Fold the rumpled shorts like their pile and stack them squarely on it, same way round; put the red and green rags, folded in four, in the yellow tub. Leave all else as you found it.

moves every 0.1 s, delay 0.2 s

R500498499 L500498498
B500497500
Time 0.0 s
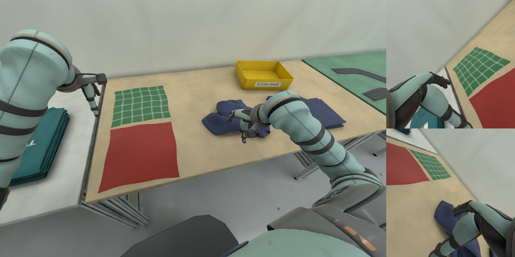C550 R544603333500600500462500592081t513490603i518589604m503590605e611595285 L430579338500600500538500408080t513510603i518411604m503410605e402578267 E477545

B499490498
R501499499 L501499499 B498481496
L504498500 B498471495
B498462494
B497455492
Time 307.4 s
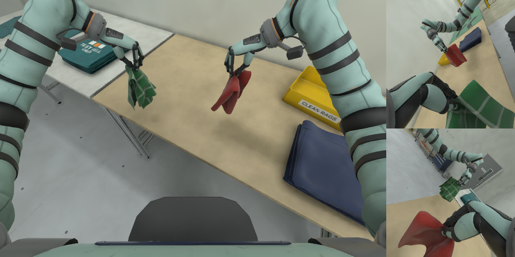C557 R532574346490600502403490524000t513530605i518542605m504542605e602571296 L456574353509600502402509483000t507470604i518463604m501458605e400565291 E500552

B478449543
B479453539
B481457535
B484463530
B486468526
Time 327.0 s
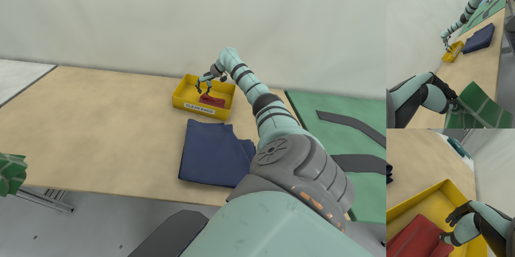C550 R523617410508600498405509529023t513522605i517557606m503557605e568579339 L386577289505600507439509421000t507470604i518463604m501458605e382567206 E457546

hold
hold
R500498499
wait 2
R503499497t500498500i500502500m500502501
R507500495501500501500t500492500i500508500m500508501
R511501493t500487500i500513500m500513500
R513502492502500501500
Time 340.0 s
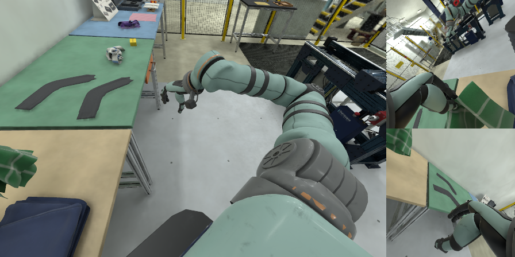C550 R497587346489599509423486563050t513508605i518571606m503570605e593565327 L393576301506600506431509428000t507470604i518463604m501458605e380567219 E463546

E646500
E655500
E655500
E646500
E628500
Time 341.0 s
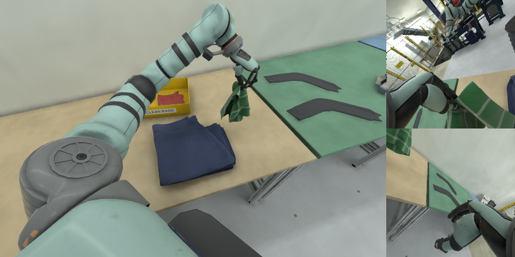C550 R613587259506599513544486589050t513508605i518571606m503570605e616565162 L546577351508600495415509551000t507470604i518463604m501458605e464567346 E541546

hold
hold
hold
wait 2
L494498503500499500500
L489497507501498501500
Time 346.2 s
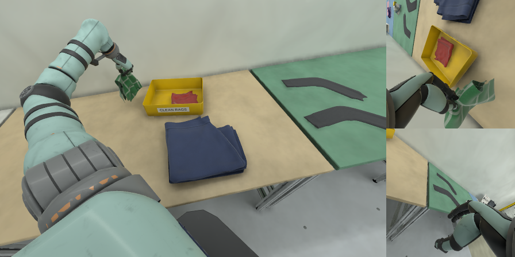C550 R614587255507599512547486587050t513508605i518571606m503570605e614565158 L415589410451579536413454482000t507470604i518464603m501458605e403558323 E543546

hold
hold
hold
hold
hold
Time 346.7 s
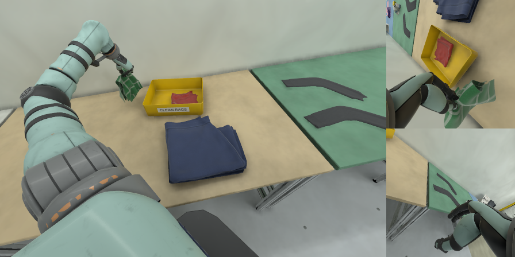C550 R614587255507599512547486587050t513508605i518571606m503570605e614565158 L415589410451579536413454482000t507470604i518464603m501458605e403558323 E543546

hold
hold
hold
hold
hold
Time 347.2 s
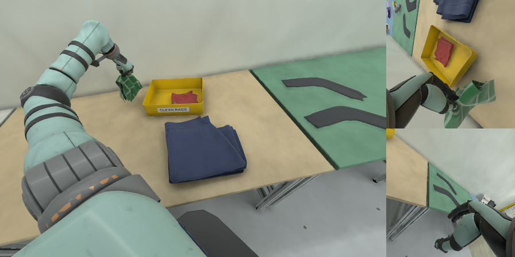C550 R614587255507599512547486587050t513508605i518571606m503570605e614565158 L415589410451579536413455482000t507470604i518464603m501458605e403558323 E543546

hold
hold
hold
hold
hold
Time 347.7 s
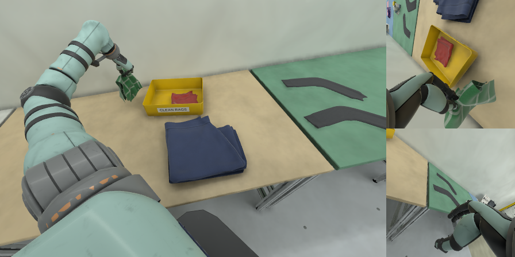C550 R614587255507599512547486587050t513508605i518571606m503570605e614565158 L415589410451579536413455482000t507470604i518464603m501458605e403558323 E543546

hold
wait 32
L501501498500500501500
L503505497499500501500
L505510496499500501500
L506513495499501502500
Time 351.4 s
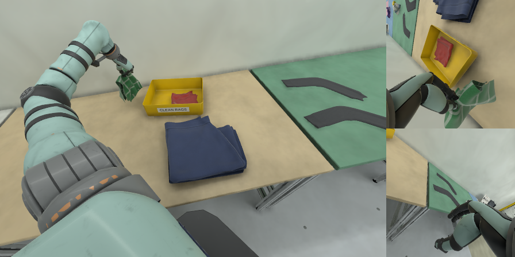C550 R614587255507599512547486587050t513508605i518571606m503570605e614565158 L415590410450579536413454482000t507470604i518464603m501458605e403559323 E543546

L507513496498501503500
L510512497498502503500
L514510498498502503500
L516508499497502502500
L518507500497503502500
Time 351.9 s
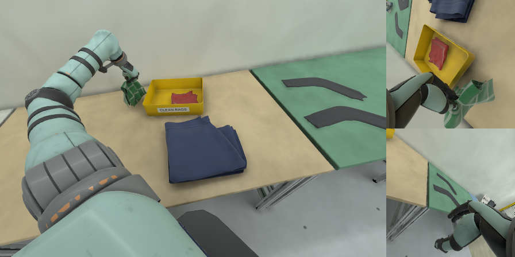C550 R614587255507599512547486587050t513508605i518571606m503570605e614565158 L419597409447578534415449485000t507470604i518464603m501458605e404561324 E543546

L520506500497503502500
L520506500497502502500
L519506501497503502500
L519506501496503502500
L519506501496503501500
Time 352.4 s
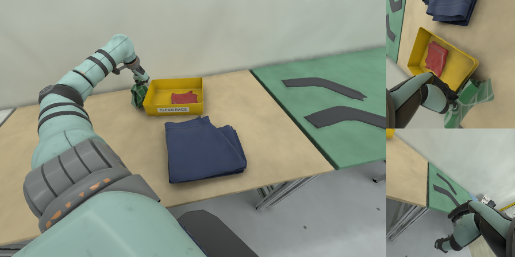C550 R614587255507599512547486587050t513508605i518571606m503570605e614565158 L430602409445577532417444492000t507470604i518464603m501458605e410562330 E543546

L518506502496503501500
L518506502496503501500
L519506501496502501500
L518506502496502501500
L518506502495502500500
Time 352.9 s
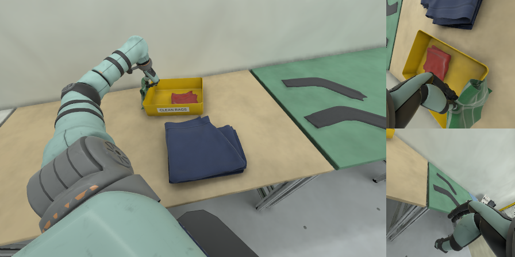C550 R614587255507599512547486587050t513508605i518571606m503570605e614565158 L440607411444578528419442502000t507470604i517464603m501458605e419565336 E543546

L519505502495502500500
L518504502496502500500
L515504501497502500500
L511503500497501500500
L507501500498501501500
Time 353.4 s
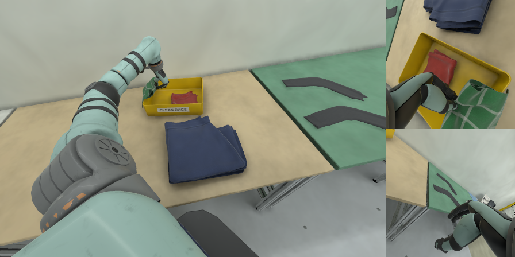C550 R614587255507599512547486587050t513508605i518571606m503570605e613565158 L450611412445580523420441510000t507470604i517464603m501458605e430568341 E543546

L504500500
hold
hold
hold
hold
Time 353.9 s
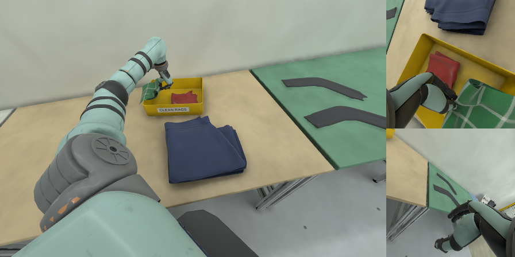C550 R614587255507599512547486587050t513508605i518571606m503570605e613565158 L453612413444580522420441513000t507470604i517464603m501458605e433569342 E543546

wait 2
L501499498
L503499499500499499500
L506500499499499499500
L508501499
L510502500500499500500
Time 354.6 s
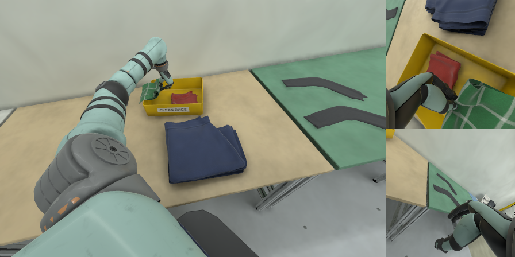C550 R614587255507599512547486587050t513508605i518571606m503570605e614565158 L455613413445581521420442512000t507470604i517464603m501458605e435569342 E543546

L510503500
L510503499499499499500
L509504499499499499500
L509504500500499499500
L509504500500499499500
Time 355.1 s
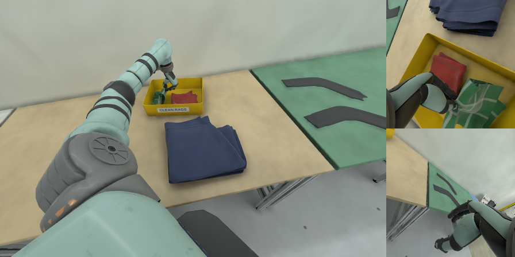C550 R614587255507599512547486587050t513508605i518571606m503570605e613565158 L460616413445581518419442512000t507470604i517464603m501458605e439570344 E543546

L509505499499499499500
L509505499499499499500
L509505499500499499500
L508506499500499499500
L507507499499499499500
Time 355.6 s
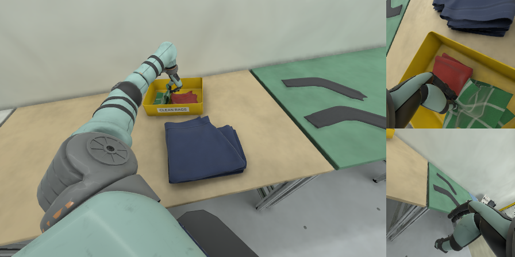C550 R614587255507599512547486587050t513508605i518571606m503570605e613565158 L465619414446583516418444510000t507470604i517464603m501458605e444572344 E543546

L506507499499498500500
L505507499
L503508499500499499500
L502508499499499498500
L501507499
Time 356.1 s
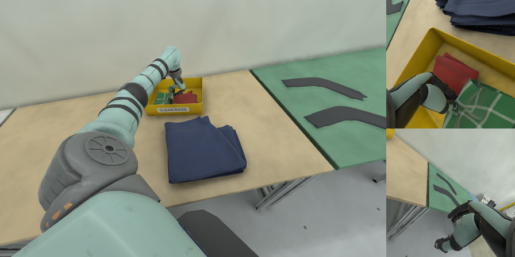C550 R614587255507599512547486587050t513508605i518571606m503570605e613565158 L468625414446583514417445509000t507470604i517464603m501458605e448573345 E543546

L501505499
L500503498500500500500
hold
L500499499
hold
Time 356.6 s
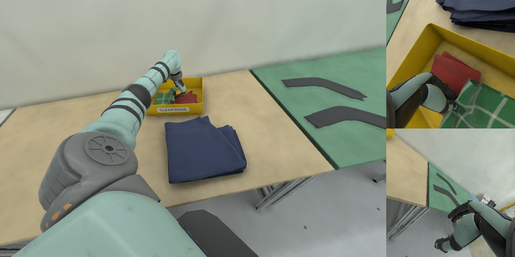C550 R614587255507599512547486587050t513508605i518571606m503570605e613565158 L469628414447584512416446509000t507470604i517464603m501458605e450574345 E543546

hold
hold
L500496499499500497500t510468485i498514492m503509495
L500495499499500495500t508483494i499501499m502500498
L501495498499500494500t506503499i500485502m501489500
L501495498499500495500t506510500i500482502m499486500
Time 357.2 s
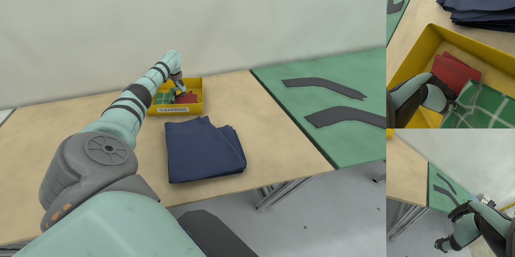C550 R614587255507599512547486587050t513508605i518571606m503570605e613565158 L469627414450586511415449510000t507469604i517463603m504457606e450574345 E543546

L500496499500500497500t506512501i501480501m500487500
L500498499i500488500m500493500
Lt500503500i500496500m500498500
Lm500501500
Lm500501500
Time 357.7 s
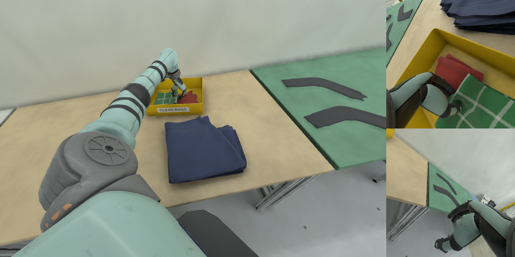C550 R614587255507599512547486587050t513508605i518571606m503570605e613565158 L470627414455589511412454510026t513480605i518441605m503441605e450574345 E543546

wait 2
L501497498500500498500
L502495498500499496500
L503493498500499495500
L504491497500499493500
L503489497501498492500
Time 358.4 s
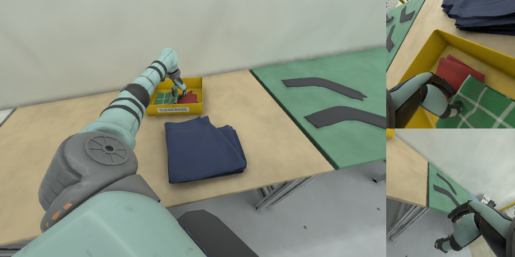C550 R614587255507599512547486587050t513508605i518571606m503570605e613565158 L471626414458590510410457509024t513479604i517442605m503442605e448574345 E543546

L501488496501498491500
L499487495501498491500
L498486495502498491500
L497485495502498491500
L497485495502498491500
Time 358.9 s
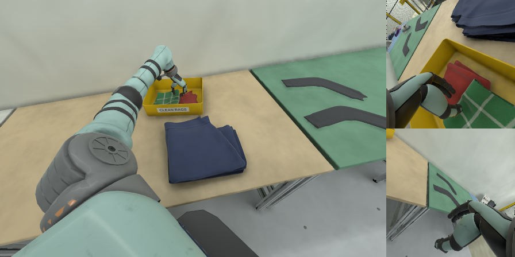C550 R614587255507599512547486587050t513508605i518571606m503570605e613565158 L472620412472595511404472506024t513479604i517442605m503442605e439575342 E543546

L496486495502498491500
L495487495501498492500
L495489496501498494500
L496491497500499496500
L498495498500500498500
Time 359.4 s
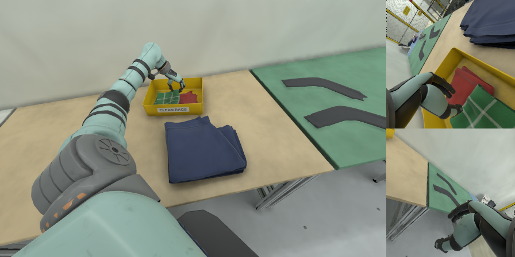C550 R614587255507599512547486587050t513508605i518571606m503570605e613565158 L471613411487598514401487501024t513479604i517442605m503442605e430576339 E543546

hold
L500498498
hold
hold
L497493497499499499500t500503500i500497500m500497500
L495487495497498498500t500509500i500491500m500491500
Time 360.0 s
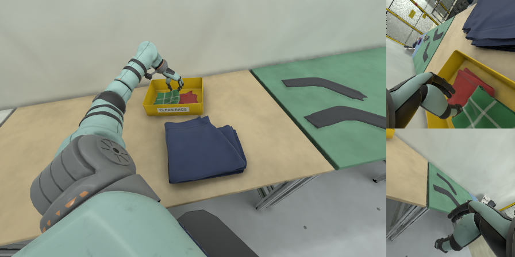C550 R614587255507599512547486587050t513508605i518571606m503570605e613565158 L470612410490598514401490501024t513479604i517442605m503442605e429575339 E543546

L492480491496497497500t500514500i500486500m500486500
L490475488495496496500t500517500i500484500m500483500
L487472486493496495500t500518500i500483500m500483500
L484474484493495494500t500517499i500486500m500483500
L482478482495494495500t500512499m500488500
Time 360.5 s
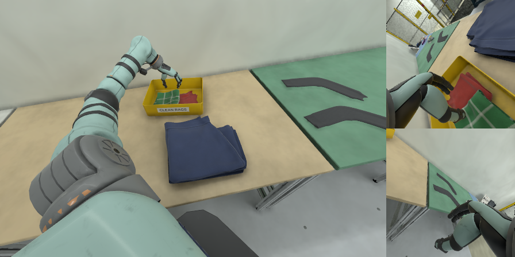C550 R614587255507599512547486587050t513508605i518571606m503570605e613565158 L467603406495600507400495496057t513495605i517425606m503426605e423570337 E543546

L481481480497493496500t500507499i500494499
L479484477499493497500
L477485476500492498500
L476486475500492498500e472500474
L475488474499492498500e475504473
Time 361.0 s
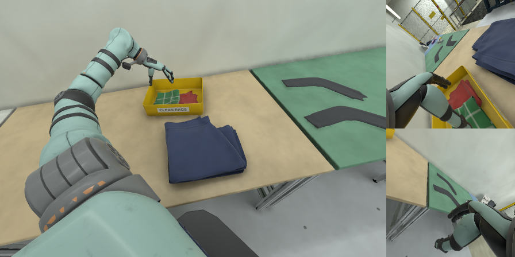C550 R614587255507599512547486587050t513508605i518571606m503570605e614565158 L456592395502600501401502483080t513510603i518413605m503411606e406566326 E543546

L474490473499492498500e477507472
L473491473500493499500
L472492474500492499500
L473493474500492498500
L473495474500492498500
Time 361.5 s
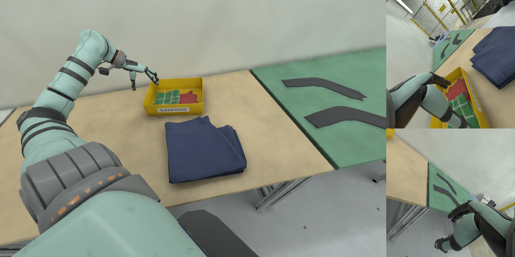C550 R614587255507599512547486587050t513508605i518571606m503570605e614565159 L442587382505600503405506468080t513511603i518413605m503411606e394570310 E543546

L473496475500491499500
L473497475500490498500
L473497475500489498500
L472497475501490498500
L472498476501490498500
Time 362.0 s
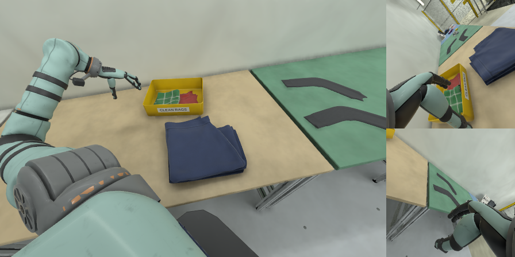C550 R614587256507599512547486587050t513508605i518571606m503570605e614565159 L428585368508600505413510452080t513511603i518413605m503411606e386575292 E543546

L475498478501491498500
L478498480500492499500e498507475
L483499485500494499500
L488499490500496499500
L494499494500497500500
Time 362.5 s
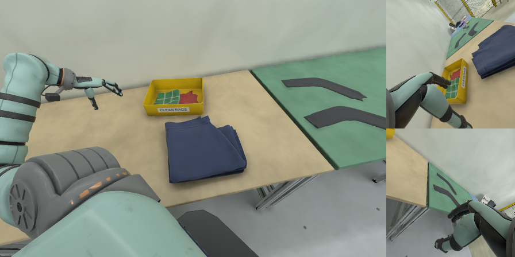C550 R615587256507599512547486587050t513508605i518571606m503570605e614566159 L415585357511599509423514438080t513511603i518413605m503411606e385580277 E543546

L498499498
hold
hold
hold
hold
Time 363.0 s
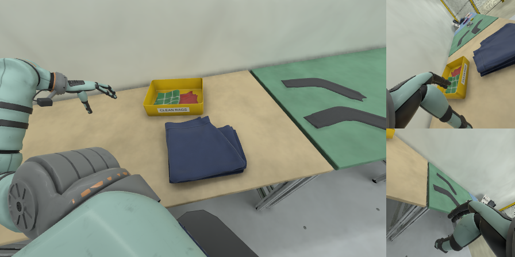C550 R615587256507599512547486587050t513508605i518571606m503570605e614566159 L412585355511599509425514435080t513511603i518413605m503411606e384580275 E543546

hold
L500499500
hold
hold
hold
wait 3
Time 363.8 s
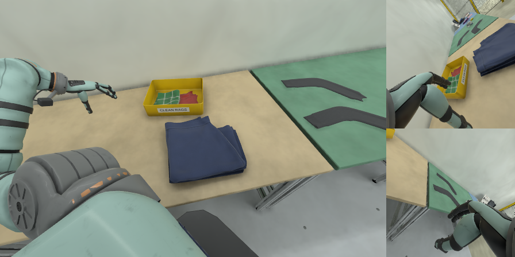C550 R615587256507599512547486587050t513508605i518571606m503570605e614566159 L412585355511599509425514435080t513511603i518413605m503411606e384580275 E543546

hold
hold
hold
hold
hold
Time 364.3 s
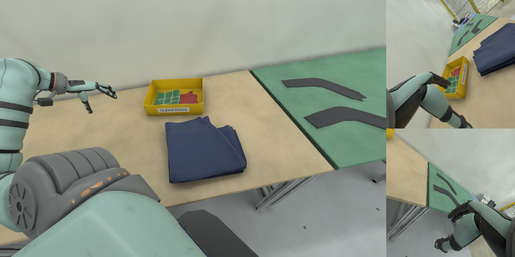C550 R615587256507599512547486587050t513508605i518571606m503570605e614566159 L412585355511599509425514435080t513511603i518413605m503411606e384580275 E543546

done
